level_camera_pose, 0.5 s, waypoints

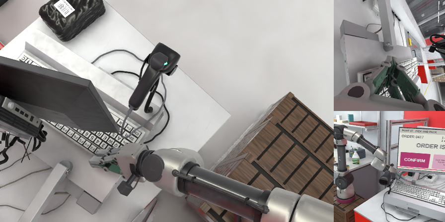R -170 834 70, -83 54 12, -29 -62 73, 0. Camera 898, 0 97 23, 100 0 0
R457708267417554512471438573000

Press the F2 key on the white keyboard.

R454708269416553514468432566000
